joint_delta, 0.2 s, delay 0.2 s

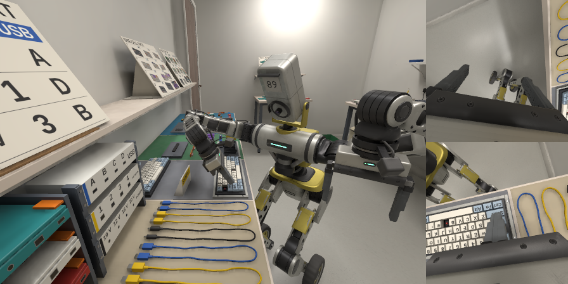R joints 112 28 -100 87 -39 84 -77, 397 -29 858, -37 39 -84, 73 69 0, 0. L joints 150 55 -126 90 -58 106 -140, 400 340 954, 0 0 -100, 19 -98 0, 110. Torso joints 164. Base. Camera 865 384 1239, -64 -68 -35, -72 69 -4

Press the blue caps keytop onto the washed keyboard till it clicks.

R476506491515481478492500 L498498500498500499499500 B500500500
